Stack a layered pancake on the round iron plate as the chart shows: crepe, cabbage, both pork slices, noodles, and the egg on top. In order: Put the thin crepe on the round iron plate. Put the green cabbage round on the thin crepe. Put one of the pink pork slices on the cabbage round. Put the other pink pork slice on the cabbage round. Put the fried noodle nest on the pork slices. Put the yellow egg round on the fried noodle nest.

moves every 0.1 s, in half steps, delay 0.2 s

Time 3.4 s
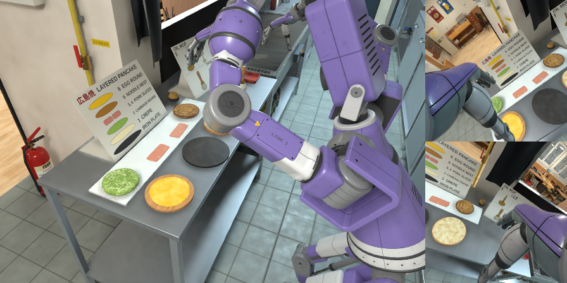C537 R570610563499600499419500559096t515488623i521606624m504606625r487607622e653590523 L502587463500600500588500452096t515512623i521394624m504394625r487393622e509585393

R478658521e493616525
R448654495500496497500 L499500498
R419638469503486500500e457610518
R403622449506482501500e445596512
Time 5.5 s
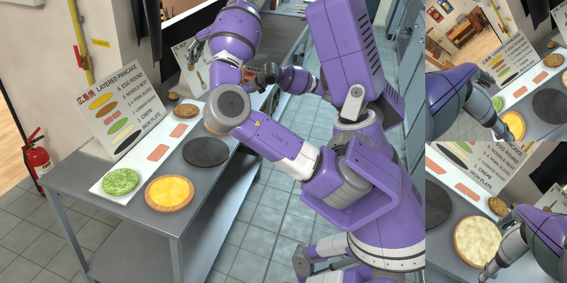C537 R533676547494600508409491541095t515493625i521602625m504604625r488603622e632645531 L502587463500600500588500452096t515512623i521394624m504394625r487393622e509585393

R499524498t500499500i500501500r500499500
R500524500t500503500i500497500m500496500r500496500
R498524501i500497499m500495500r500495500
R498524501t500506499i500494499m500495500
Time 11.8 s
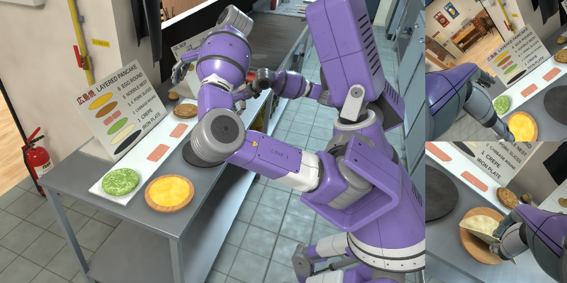C537 R532682547502600502408500540000t516542622i521556625m504555624r488553622e627648531 L489600451494600503588507452096t515512623i521394624m504394625r487393622e504590375

R493402493503500518500 L440566440504500509500
R480414482502498516500 L441566441504500509500
R453438465502492513500 L441570441503500508500
R429464448501486509500 L441572441505500507500
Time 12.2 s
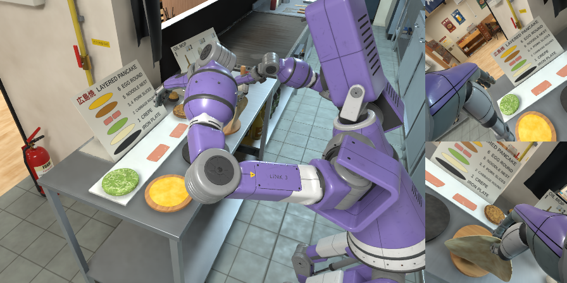C537 R531661546489599505409488540000t515542622i521555625m504555624r488552622e629642532 L477614439487599507587515453096t515512623i521394624m504394625r487393622e502602358

R414484438502484506500 L442570443506500508500
R413494436503484508500 L442570443504500509500e528538429
R415498435501484509500 L443570444504500509500
R416500437501486509500 L445570446506500508500
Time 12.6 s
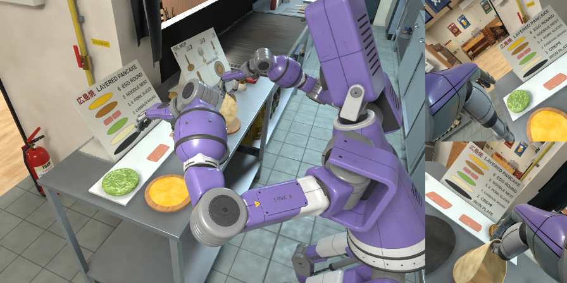C537 R515654535483598505407482531000t515542622i521555625m504555624r488552622e616645532 L464629427481598510586521453096t515512623i521394624m504394625r487393622e505613342

R413504436503486508500 L443574444506500508500
R413506436503486508500 L445572443504498509500
R414510434501486509500 L447568447504500509500
R415510435501486509500 L454562452506500508500
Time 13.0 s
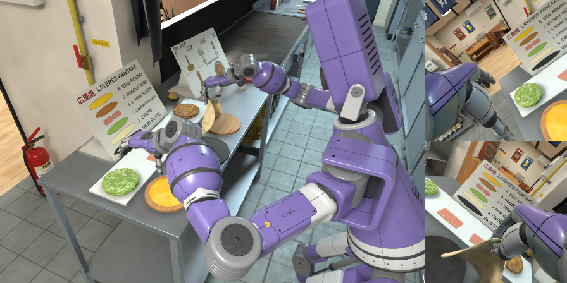C537 R495654520476597504405476519000t515542622i521555625m504554624r488552622e595648525 L450646414475596514584529454096t515512623i521394624m504394625r487393622e513622328

R417512439503486508500 L463548462505500507500
R426510444502486506500e445496468 L475532476
R445508460501490504500 L489514491
R465504475501494504500 L498504497
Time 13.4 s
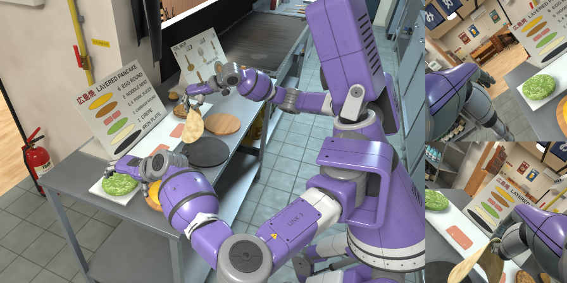C537 R479656508472596503405471510000t515542622i521555625m504554624r488552622e584650519 L443656406471594516582534455096t515512623i521394624m504394625r487393622e516624323

R484504487
hold
R500500500
hold
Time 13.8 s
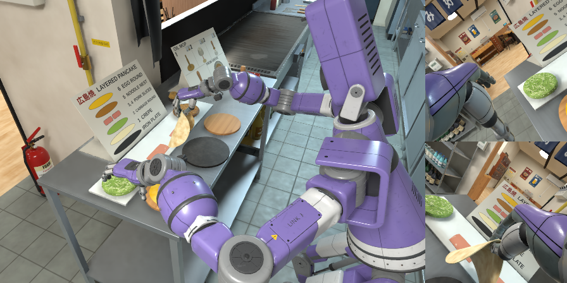C537 R472657503470595502405469506000t515542622i521555625m504554624r488552622e578649515 L442657405470594516582534455096t515512623i521394624m504394625r487393622e517625323

hold
hold
hold
hold
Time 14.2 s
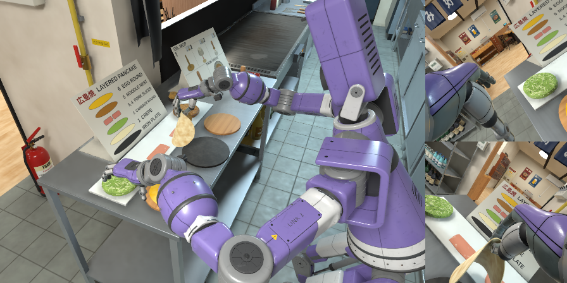C537 R472657503469595502405469506000t515542622i521555625m504554624r488552622e578649515 L442657405470594516582534455096t515512623i521394624m504394625r487393622e517625323

hold
hold
hold
hold
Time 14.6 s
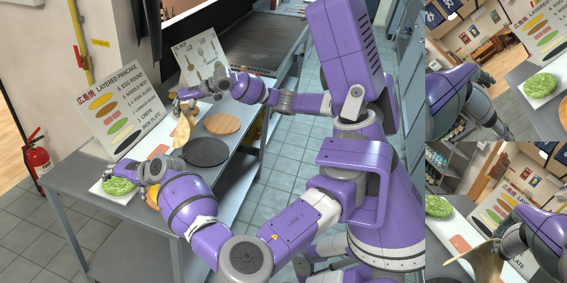C537 R472657503469595502405469506000t515542622i521555625m504554624r488552622e578649515 L442657405470594516582534455096t515512623i521394624m504394625r487393622e517625323

hold
hold
hold
hold
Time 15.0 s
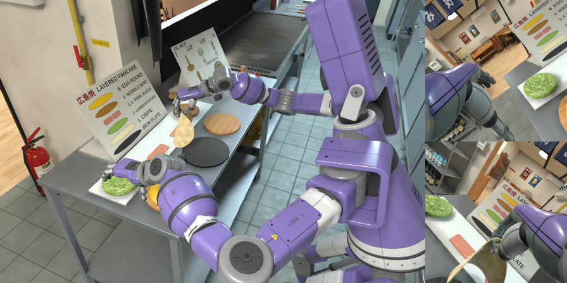C537 R472657503469595502405469506000t515542622i521555625m504554624r488552622e578649515 L442657405470594516582534455096t515512623i521394624m504394625r487393622e517625323

hold
hold
hold
hold
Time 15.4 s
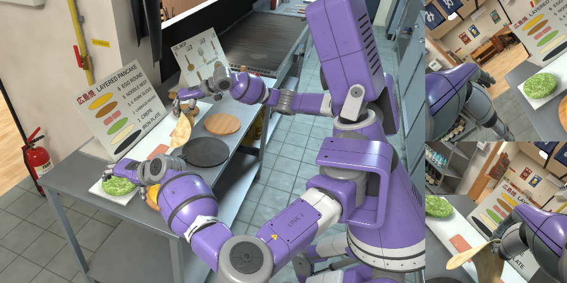C537 R472657503469595502405469506000t515542622i521555625m504554624r488552622e578649515 L442657405470594516582534455096t515512623i521394624m504394625r487393622e517625323

hold
hold
hold
hold
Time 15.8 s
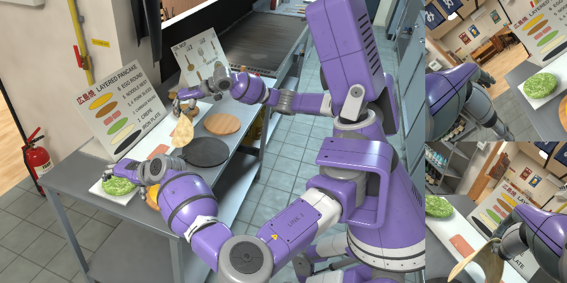C537 R472657503469595502405469506000t515542622i521555625m504554624r488552622e578649515 L442657405470594516582534455096t515512623i521394624m504394625r487393622e517625323

hold
hold
hold
hold
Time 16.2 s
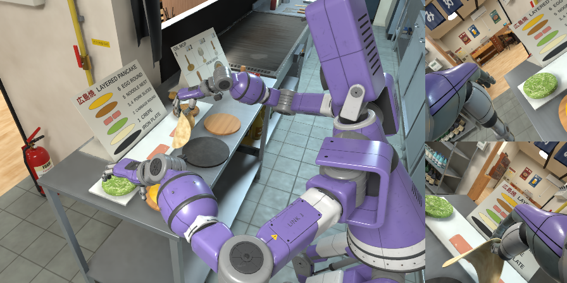C537 R472657503469595502405469506000t515542622i521555625m504554624r488552622e578649515 L442657405470594516582534455096t515512623i521394624m504394625r487393622e517625323

hold
hold
hold
hold
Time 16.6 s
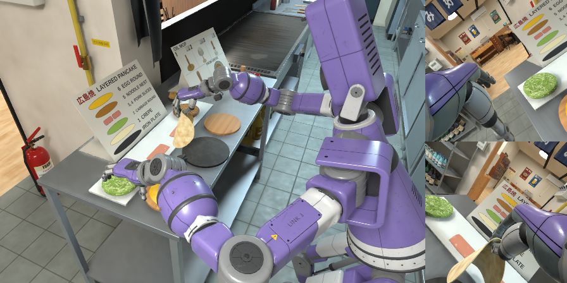C537 R472657503469595502405469506000t515542622i521555625m504554624r488552622e578649515 L442657405470594516582534455096t515512623i521394624m504394625r487393622e517625323

hold
hold
hold
hold
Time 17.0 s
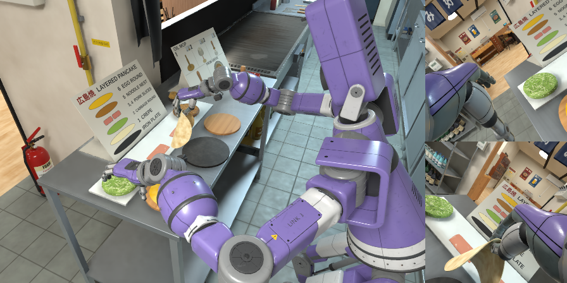C537 R472657503469595502405469506000t515542622i521555625m504554624r488552622e578649515 L442657405470594516582534455096t515512623i521394624m504394625r487393622e517625323

hold
hold
hold
hold
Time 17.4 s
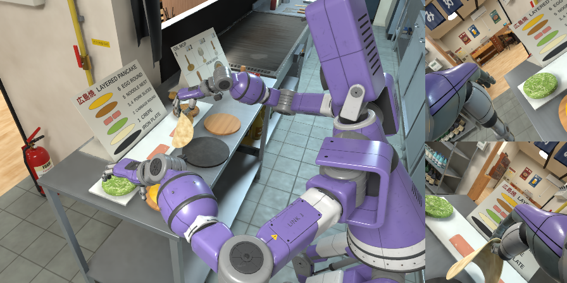C537 R472657503469595502405469506000t515542622i521555625m504554624r488552622e578649515 L442657405470594516582534455096t515512623i521394624m504394625r487393622e517625323

hold
hold
hold
hold
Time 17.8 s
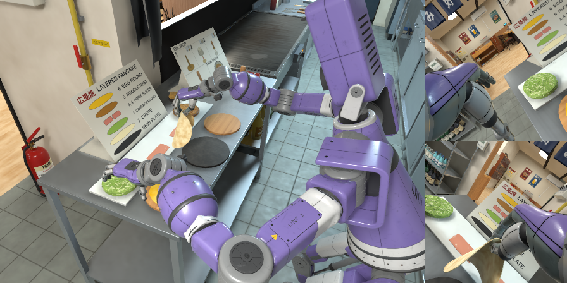C537 R472657503469595502405469506000t515542622i521555625m504554624r488552622e578649515 L442657405470594516582534455096t515512623i521394624m504394625r487393622e517625323

hold
hold
hold
hold
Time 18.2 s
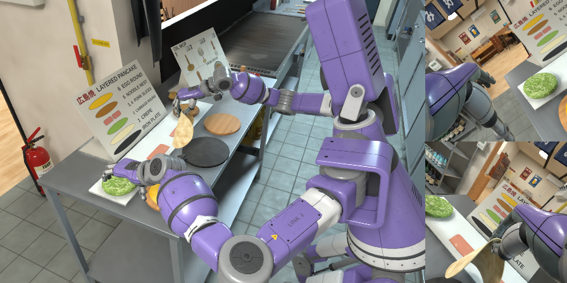C537 R472657503469595502405469506000t515542622i521555625m504554624r488552622e578649515 L442657405470594516582534455096t515512623i521394624m504394625r487393622e517625323

hold
hold
hold
hold
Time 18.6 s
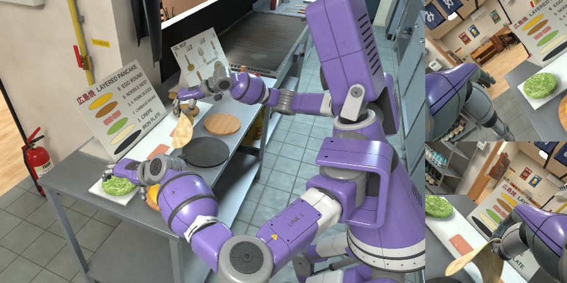C537 R472657503469595502405469506000t515542622i521555625m504554624r488552622e578649515 L442657405470594516582534455096t515512623i521394624m504394625r487393622e517625323

hold
hold
hold
hold
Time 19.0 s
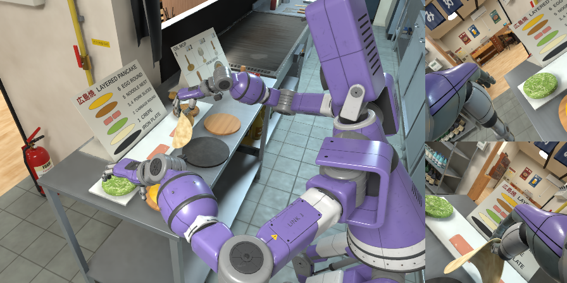C537 R472657503469595502405469506000t515542622i521555625m504554624r488552622e578649515 L442657405470594516582534455096t515512623i521394624m504394625r487393622e517625323

hold
hold
hold
hold
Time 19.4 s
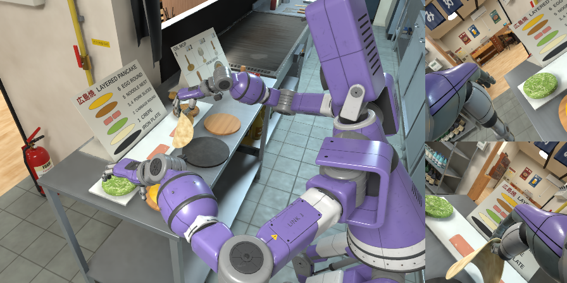C537 R472657503469595502405469506000t515542622i521555625m504554624r488552622e578649515 L442657405470594516582534455096t515512623i521394624m504394625r487393622e517625323

hold
hold
hold
hold
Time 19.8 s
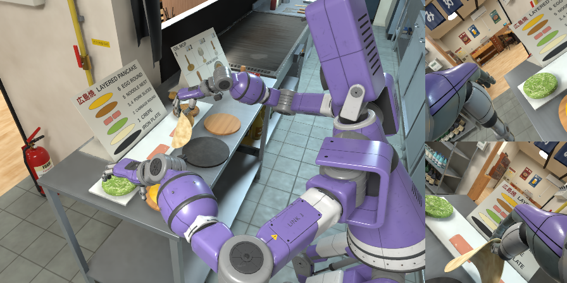C537 R472657503469595502405469506000t515542622i521555625m504554624r488552622e578649515 L442657405470594516582534455096t515512623i521394624m504394625r487393622e517625323

hold
hold
hold
hold
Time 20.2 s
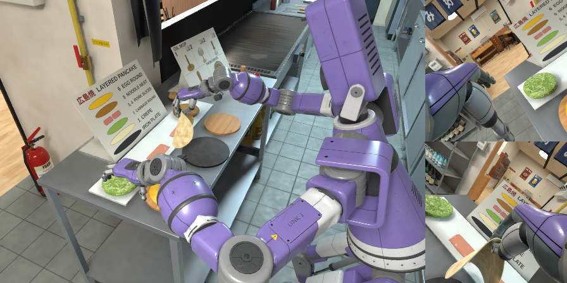C537 R472657503469595502405469506000t515542622i521555625m504554624r488552622e578649515 L442657405470594516582534455096t515512623i521394624m504394625r487393622e517625323

hold
hold
hold
hold
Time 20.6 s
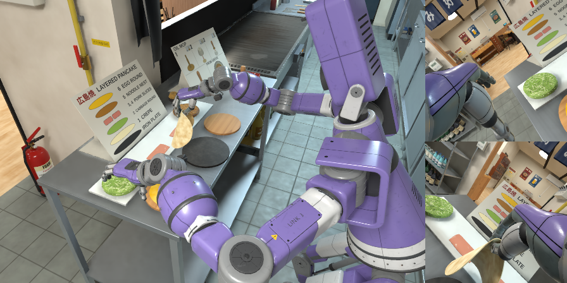C537 R472657503469595502405469506000t515542622i521555625m504554624r488552622e578649515 L442657405470594516582534455096t515512623i521394624m504394625r487393622e517625323

hold
R507514500
R516530498
R526542499
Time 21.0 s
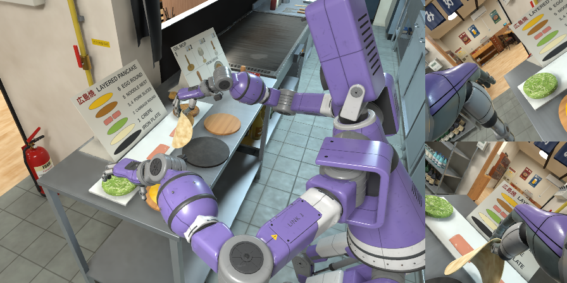C537 R473658503469595502405469506000t515542622i521555625m504554624r488552622e578649515 L442657405470594516582534455096t515512623i521394624m504394625r487393622e517625323

R530544498
R538542498500500503500
R545540498
R549538497500500503500
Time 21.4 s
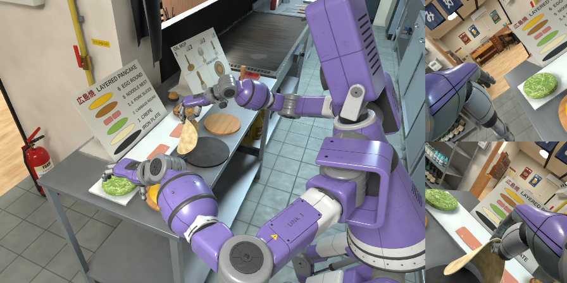C537 R478666503469595502405469506000t515542622i521555625m504554624r488552622e583654516 L442657405470594516582534455096t515512623i521394624m504394625r487393622e517625323

R551540496
R549540497500500503500
R549540497
R547538496500498503500
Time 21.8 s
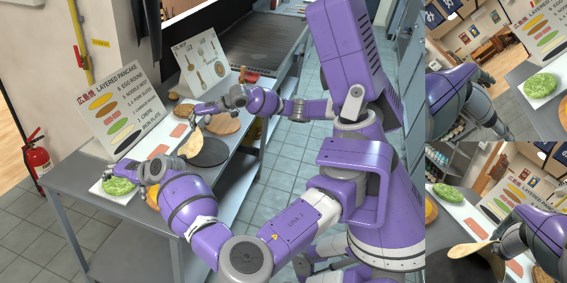C537 R488674502467594502406467506000t515542622i521555625m504554624r488552622e595661518 L442657405470594516582534455096t515512623i521394624m504394625r487393622e517625323

R542536497501500504500
R538536498501500504500
R535536497501500504500
R535534497501500504500
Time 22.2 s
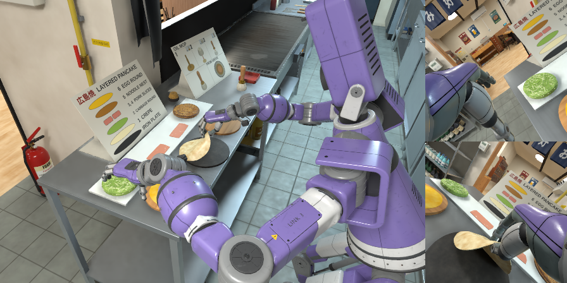C537 R499683502464593502407464506000t515542622i521555625m504554624r488552622e609666519 L442657405470594516582534455096t515512623i521394624m504394625r487393622e517625323

R536536499501500504500
R536538499501500504500
R535536497501500504500
R530532498501500504500e540504498
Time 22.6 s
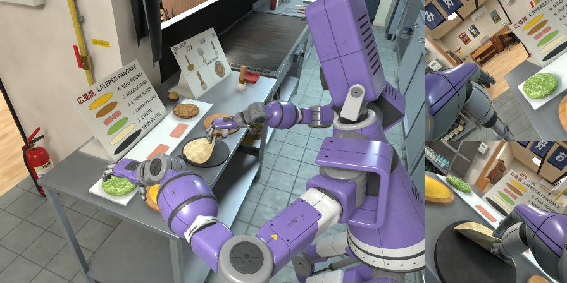C537 R506691501460592503408460506000t515542622i521555625m504554624r488552622e619669519 L442657405470594516582534455096t515512623i521394624m504394625r487393622e517625323

R526526499500500503500t501507498i500493498
R516516498t501505498i500494498
R507504500498500501500t501504499
R503498500t500501500i499497499m500501501r499501500
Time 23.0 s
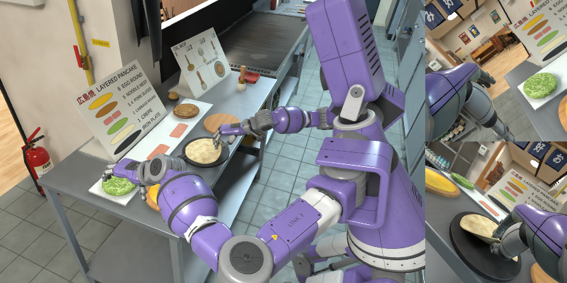C537 R511696501458591503409458506000t515542622i521556625m504554624r488552622e625669518 L442657405470594516582534455096t515512623i521394624m504394625r487393622e517625323

R503498500t500496501i499501500m500504501r499505500
R504496499t500490501i500506500m500507501r500507499
Rt500490502i500507501r500508500
Ri500505500r500506500
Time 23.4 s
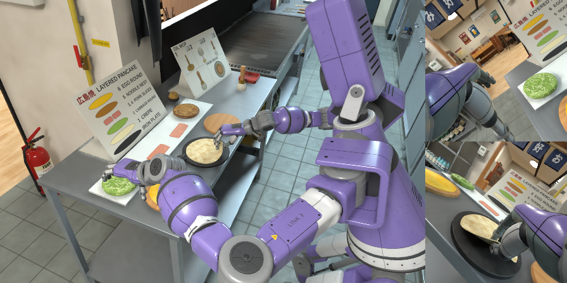C537 R512696501458591502410458506002t515540623i521556625m504557625r487555622e627669518 L442657405470594516582534455096t515512623i521394624m504394625r487393622e517625323

R500500500i500502500
Rr500502500
hold
Rt500499499i500502500m500503500r500502500
R506498501t500498499i500503500r500503500
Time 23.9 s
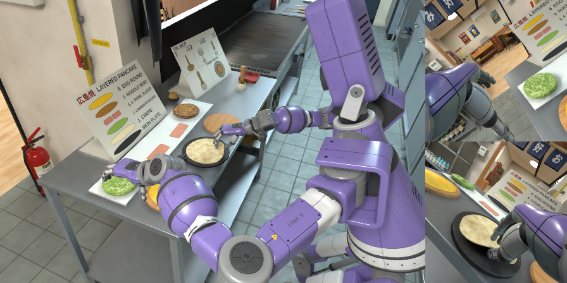C537 R512695501458591502410458506016t515531625i521562625m504562625r487563621e627669518 L442657405470594516582534455096t515512623i521394624m504394625r487393622e517625323

R512496499i500502500r500502500
R513496498t500496500i500504500m500504500r500504500
R513496498
R513494501t500495500i500505500m500505500r500505500
R510492500t500497500i500503500m500502500r500503500
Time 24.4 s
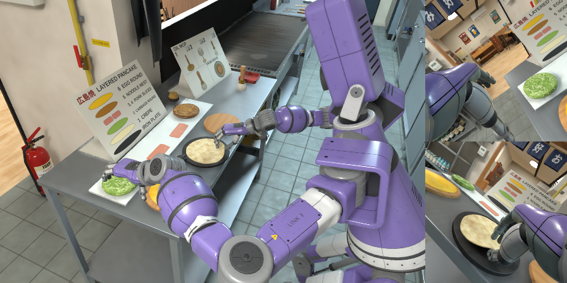C537 R514695501458591502410458506022t515528624i521565625m504565625r487566621e629668519 L442657405470594516582534455096t515512623i521394624m504394625r487393622e517625323

R509490499500500497500t500496500i500504500m500503500r500504500
R507486500500500493500m500503500
R503472500498500484500t500497500i500503500m500504500r500503500
R497458500498500477500t500497500i500502500
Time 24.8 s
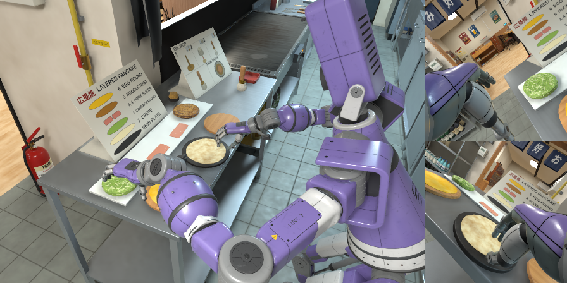C537 R517693500459591503409459506032t515523624i521571625m504570625r487571621e630666520 L442657405470594516582534455096t515512623i521394624m504394625r487393622e517625323

R485452496499506478500t500496500i500504500m500504500r500504500
R466456490500514483500i500503500
R441466486499522491500t500495500i500505500m500504500r500505500
R421476482499528498500t500497500i500502500r500502500
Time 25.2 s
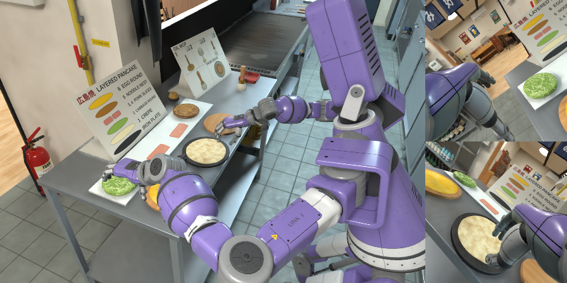C537 R516686500471596502405471508038t515520624i521574625m504574625r487574621e623663523 L442657406470594516582534455096t515512623i521394624m504394625r487393622e517625323

R413484481501532502500t500495500i500505500m500505500r500505500
R413486481502534503500t500498500i500502500m500502500r500502500
R413490481502532503500t500494500i500505500m500505500r500505500e400502448
R410494480502532503500t500497500i500502500m500502500r500502500e402494444
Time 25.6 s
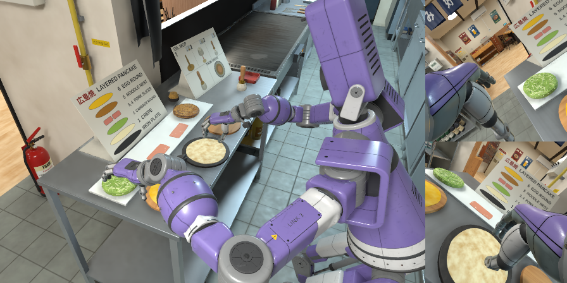C537 R499680497475597507408474529049t515515624i521579625m504579625r487580621e596668513 L442657405470594516583534455096t515512623i521394624m504394625r487393622e517625323

R411498482502532503500t500494500i500506500m500506500r500506500
R416502481502530503500t500498500i500502500m500502500r500502500
R435504485502524503500t500496500i500504500m500504500r500504500
R456502490502516503500
